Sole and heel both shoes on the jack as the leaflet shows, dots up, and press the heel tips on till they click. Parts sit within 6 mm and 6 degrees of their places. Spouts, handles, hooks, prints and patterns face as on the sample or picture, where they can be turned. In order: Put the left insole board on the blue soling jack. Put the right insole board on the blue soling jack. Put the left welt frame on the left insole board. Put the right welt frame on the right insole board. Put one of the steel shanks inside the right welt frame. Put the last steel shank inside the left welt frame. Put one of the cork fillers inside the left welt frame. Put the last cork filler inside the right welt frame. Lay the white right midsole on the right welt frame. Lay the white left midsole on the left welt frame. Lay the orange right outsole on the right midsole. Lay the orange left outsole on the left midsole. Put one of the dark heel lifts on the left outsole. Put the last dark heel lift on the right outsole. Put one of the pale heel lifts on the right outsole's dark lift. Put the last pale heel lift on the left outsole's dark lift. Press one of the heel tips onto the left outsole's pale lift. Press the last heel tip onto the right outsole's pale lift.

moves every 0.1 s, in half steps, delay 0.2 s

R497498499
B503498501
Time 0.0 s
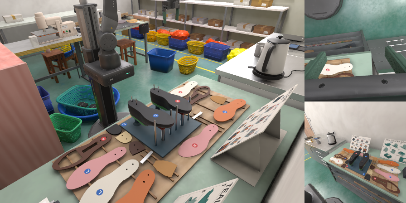C534 R530571597500600500573500568110e444485577

B512493502
B525486504
R501500491 B537479506
B546473507
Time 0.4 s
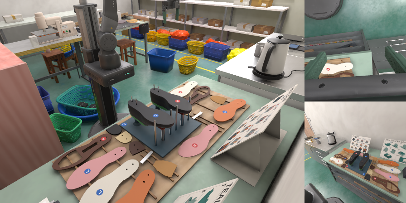C534 R530571593500600499573500568110e445485572

B551470508
B553469509
B552470509
B548473508
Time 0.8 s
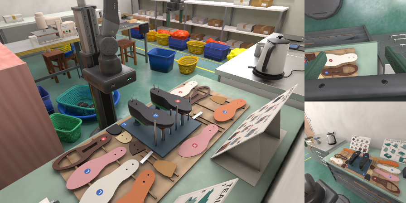C534 R536571571500600500571500570110e450485549

B541477507
B531482505
B519488503
hold
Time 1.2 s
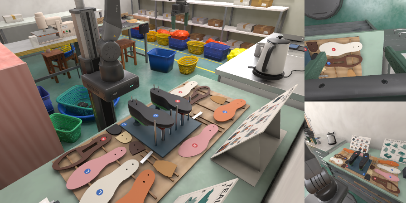C534 R541571553500600500570500572110e456485530

hold
hold
hold
hold
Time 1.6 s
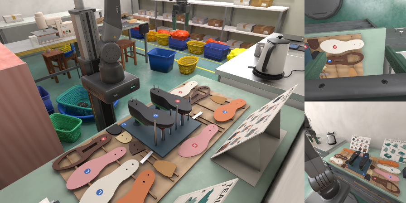C534 R541571553500600500570500572110e456485528

hold
hold
R499498496
R498498484
R499498464
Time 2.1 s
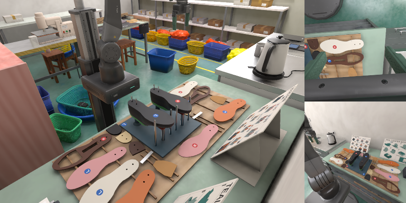C534 R541571552500600500570500572110e456485528

R498498434
R495498410
R489498388
R482498378
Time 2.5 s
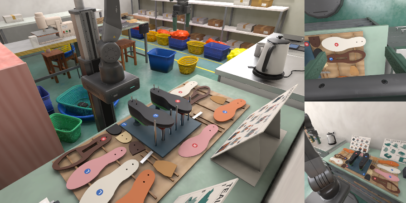C534 R541571542500600500570500572110e454484524

R473498375
R465498378
R455498380
R448496383
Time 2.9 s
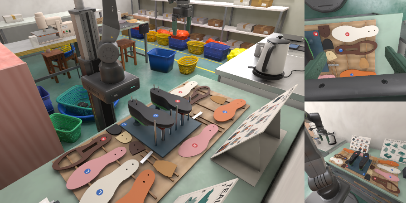C534 R537571517500600501570500572110e448483518

R441496388
R432498391
R423498397
R417496403
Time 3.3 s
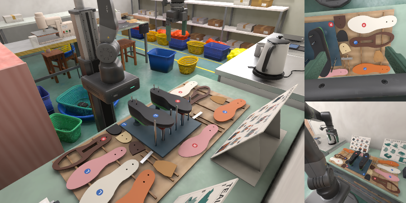C534 R526570493500600501570499572110e440482516

R409496411
R404498419
R405498432
R412498444
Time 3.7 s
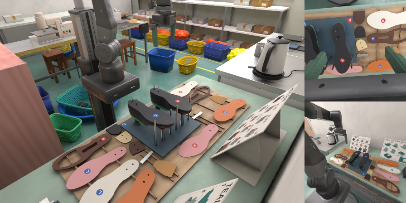C534 R508570473500600501570499572110e431482518

R433498462
R457498478
R481498490
R495500498
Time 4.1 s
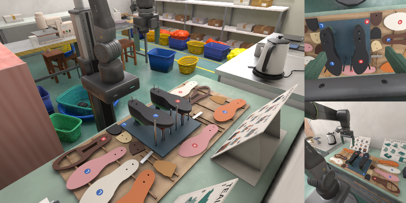C534 R491570462501600500570499572110e426482522

hold
R500500500500502500500
R500500500
hold
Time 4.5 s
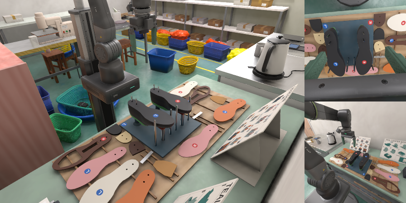C534 R490570462500600500570500572110e426482522

R499502498500500500460
R495508491500504500460
R489520478500512500460
R480538459500524500466
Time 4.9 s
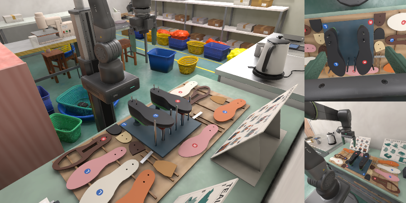C534 R489570461500600500571500570099e427482522

R470556439500536500500
R462568425500542500500
R459576417498546501500
R458578413498548501500
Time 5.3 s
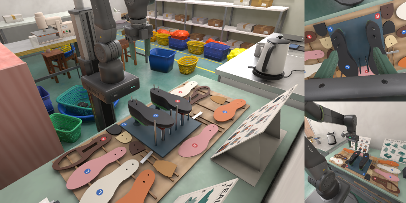C534 R484581449500600501586499552065e435482516

R458578413498550501500
R456578414498550501500
R456578414498548501500
R456578414500548500500
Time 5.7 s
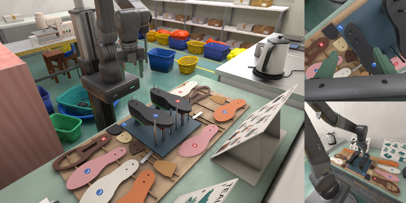C534 R474598431500600500598500518065e447484499

R458578413500550500500
R458578413498550501500
R458578413498548501500
R457578416498548501500
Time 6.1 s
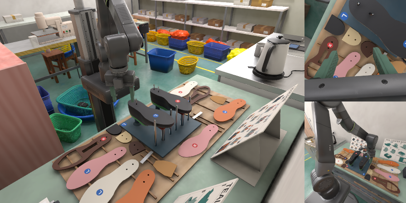C534 R465615412500600501598500482065e453491477

R457578416498548501500
R457576416498548501500
R458576415498548501500
R461570423498546501500
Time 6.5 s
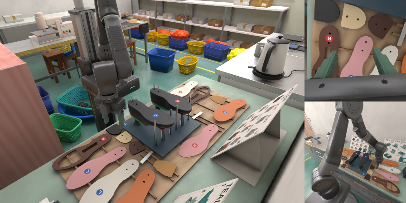C534 R456632394500600501586500449065e454504455

R465562432498540501500
R475544452498528501500
R485526472498518501500
R495510487
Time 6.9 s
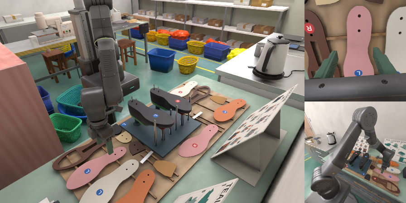C534 R448646379500600501568501427065e452516440

hold
R499500503500500500500
R500498504
R500502504
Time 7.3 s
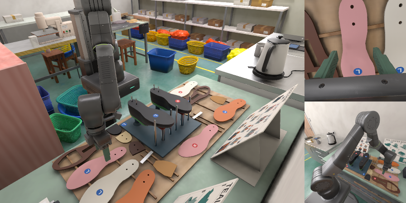C534 R448647377500600500565500424065e451518438

R500518504
R498536507
R498544507
R500542504
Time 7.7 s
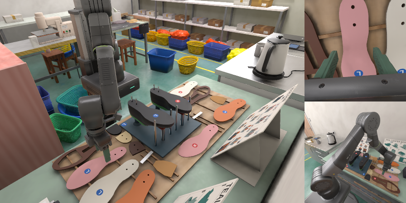C534 R447651378500600501565501424065e452520436

R501528502
R501512502
hold
hold
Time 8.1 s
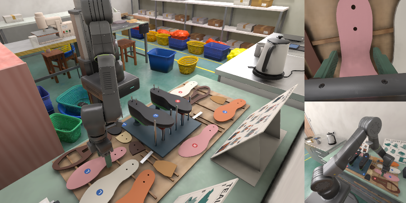C534 R447658378500600501565501424065e452524433

hold
hold
hold
R500496504
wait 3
R499498503500500500497
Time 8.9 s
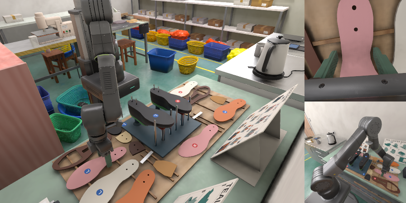C534 R447658378500600500565500424065e452524433

hold
hold
R501498502498500501497
hold
R501498502500500500497
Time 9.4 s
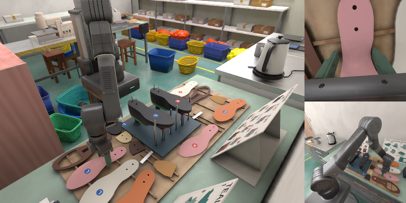C534 R447658378500600500565500424059e452524433

hold
R499498503500500500497
hold
hold
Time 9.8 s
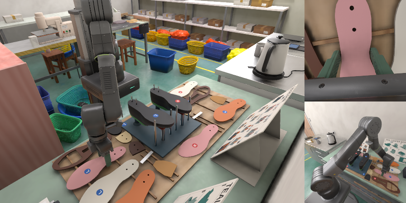C534 R447658378500600500565500424056e452524433

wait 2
R501484504
R501464504500498500500
R505432509500494500500
R510406513500486500500
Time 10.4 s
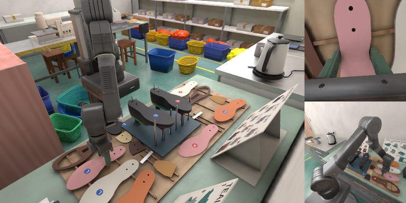C534 R447656379500600500565501424055e452522435

R518390525500472500500
R530390538500458500500
R540402549500444500500
R546418557500434500500
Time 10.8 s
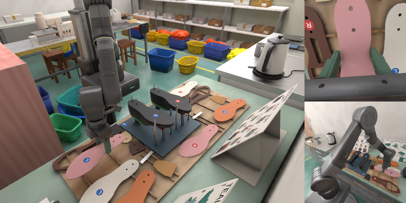C534 R450636382500600500576500435055e452508448

R549436560500428500500
R551450564500426500500
R551464564500424500500
R551472564500424500500
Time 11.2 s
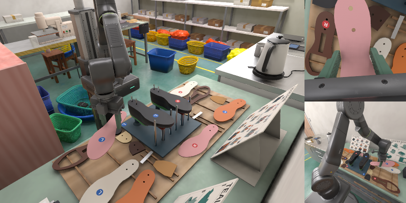C534 R460620394500600500598500479055e454498464

R551480564502426499500
R551484564502426499500
R549490558500430500500
R542494552500438500500
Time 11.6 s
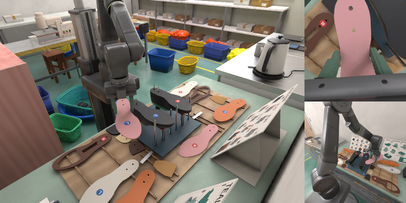C534 R471614407500600500594500534055e456493475

R530496540500454500500
R518498525500472500500
R507498512500488500500
hold
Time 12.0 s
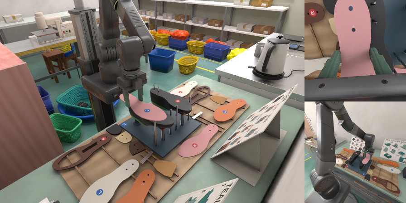C534 R479613417499600499572501569055e458491481

hold
hold
hold
hold
R500500500
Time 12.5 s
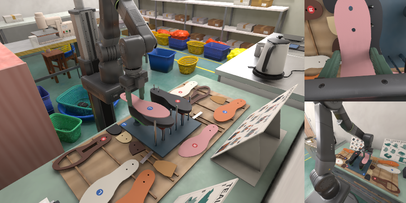C534 R480613418499600500570501571055e458491481

hold
hold
hold
R510502513
R521506526499504498500
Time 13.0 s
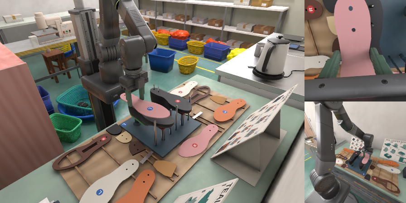C534 R480613417499600500571501571055e458491481

R528508532499506498500
R525510531
R515514518500502500500
R505520507
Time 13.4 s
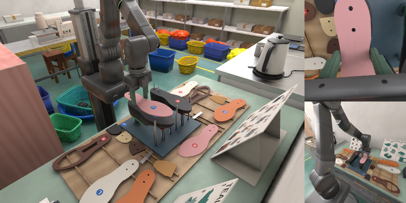C534 R485615423500600499572500569055e460490483

R499524503
R499522503
R498522501
R498522501
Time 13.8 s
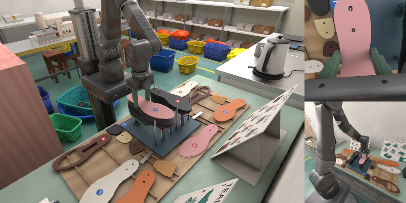C534 R486620424500600499573500569055e462492481

R500522500
R499520503
R499516503
R499510503
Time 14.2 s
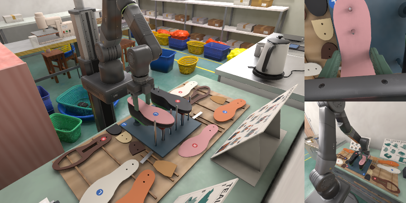C534 R486625424500600500573500569055e465494478

hold
R499502503500500500497
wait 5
R498502501500500500509
hold
hold
hold
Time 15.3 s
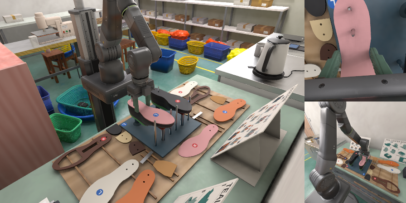C534 R486626424500600499573500569055e465494477

hold
hold
hold
hold
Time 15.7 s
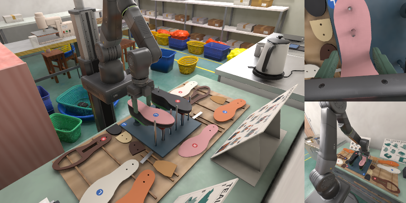C534 R486627424500600500573500569064e465494477

R501482502
R505466502500504500503
R519458499500512500500
R538458494500524500500
R568466488501542502500
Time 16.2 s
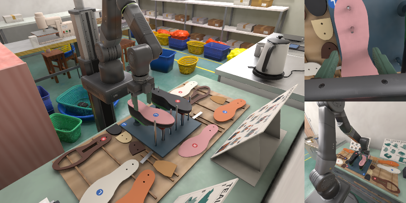C534 R488621423500600500575500566064e464493480

R592476483503558501500
R609486481502568499500
R612492480502572499500
R614500479502572499500
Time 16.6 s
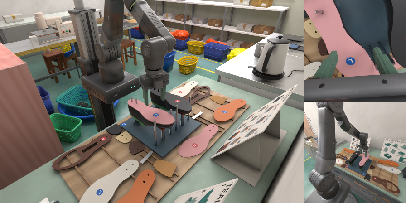C534 R506615420499600501595500532067e471495479

R614504479502572499500
R612510480501572497500
R612516480499572498500
R609528481499568498500
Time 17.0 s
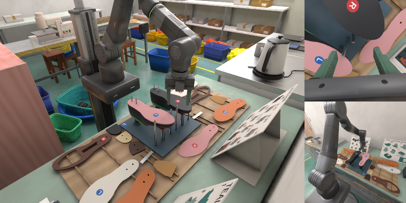C534 R531616415500600502598500479067e485504474

R602542482501564497500
R580558484501552497500
R554574490499536498500
R530590495499520498500
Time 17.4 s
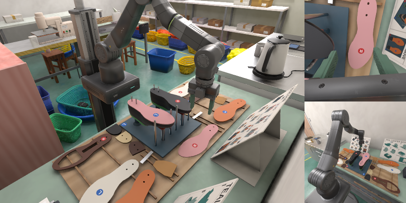C534 R552625411501600502578501438067e499518469

R514596497499510498500
R504578499
R498548501499502498500
R496522501
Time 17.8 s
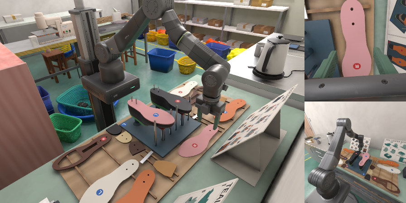C534 R557644410502600502571500430067e507529464

hold
hold
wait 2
R500518500
R500538500
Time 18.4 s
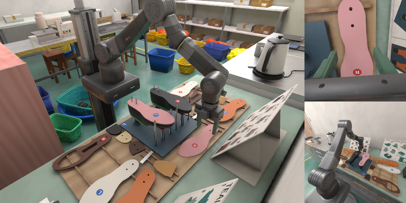C534 R556647410502600502571500430067e507530464

R498548501
R498544501
R498530501
R498514501
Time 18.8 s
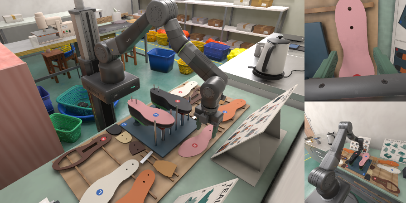C534 R557655410502600502571500430067e510536462

hold
hold
hold
R498498501500498500497
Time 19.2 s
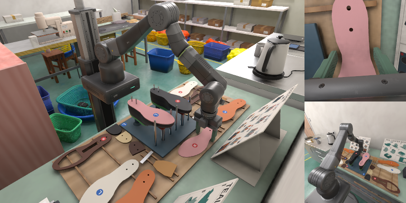C534 R557658410502600502571500430067e511537461

hold
hold
hold
R499498503500502500497
hold
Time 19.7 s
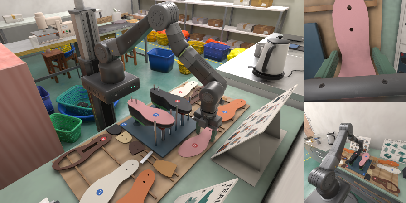C534 R557658410502600502572500430064e511537461

R498498501500500500497
hold
R498500501500500500497
hold
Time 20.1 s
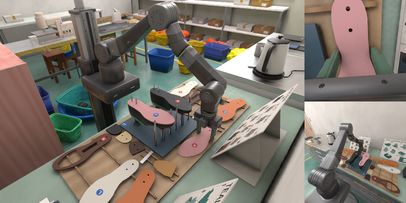C534 R557658410502600502571500430058e511537461

R498500501500500500497
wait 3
R498486501
R498466501
R498436501
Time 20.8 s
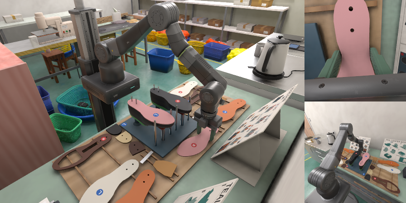C534 R556658410502600502571500430055e510537461

R499410503
R497390503500498500500
R494382507500494500500
R489384511500488500500
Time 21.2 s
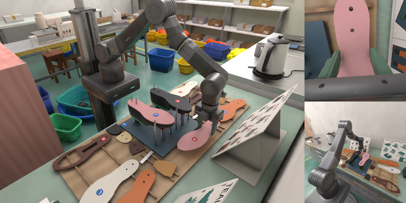C534 R557643410502600502571500430055e505526465

R481394518500482500500
R470414527500472500500
R461434537498462501500
R448456548499448503500
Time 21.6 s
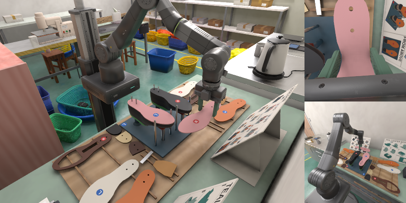C534 R554620413502600502579499438055e496513472

R437474559499436503500
R433488565499430503500
R431496566498430501500
R430502564498430501500
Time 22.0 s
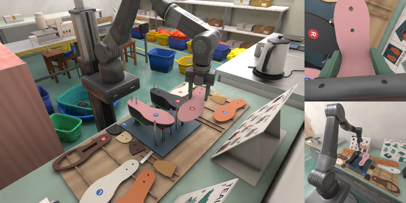C534 R542612424501600501597500475055e487502481

R430506564498430501500
R431508566499430503500
R433508565501432502500
R437508559500436500500
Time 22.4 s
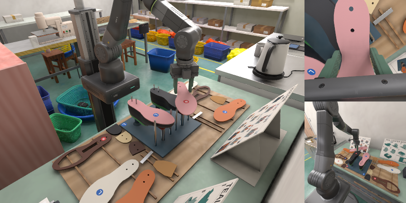C534 R528613437500600500596500526055e477494490

R445508552498444501500
R460506539498460501500
R475504525500474500500
R489500511
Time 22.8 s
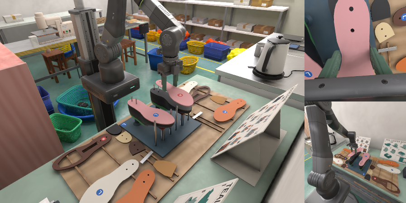C534 R515615449500600499576501565055e469490496

R494500502500496500500
R498498501
hold
R498500501
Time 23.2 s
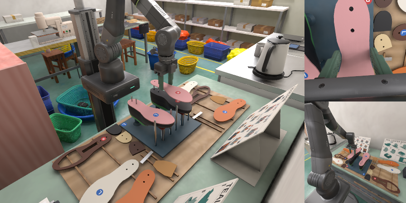C534 R513615451500600499570501572055e468489497

R498508501500496500500
R496514501500492500500
R496520501500492500500
R498524501
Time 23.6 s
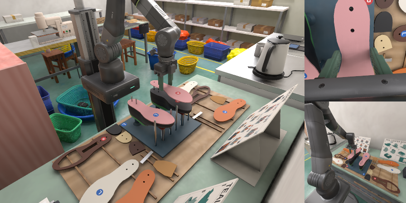C534 R513617451500600499568501574055e469490496

R498526501
R498526501
R498524501
R500524500
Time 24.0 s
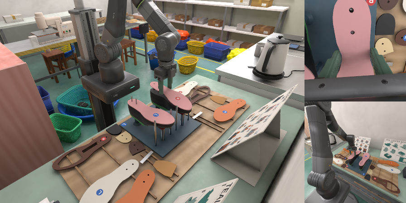C534 R513622451500600499566501575055e473491494

R498518501
R499510503
hold
hold
